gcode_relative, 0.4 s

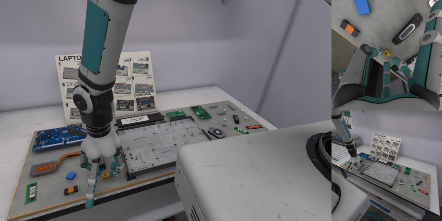R 409 330 44, 0 0 -100, -4 -100 0, 30, tips 0 -23 147, 111 -36 131, 13 19 147, -13 18 146, -112 -37 129. Base. Camera -6 292 501, 81 -27 -52, -29 -96 5

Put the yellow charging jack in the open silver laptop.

G91 G1 X0.2 Y-0.3 Z-13.4 A0.0 B0.0 C0.8 S29.3
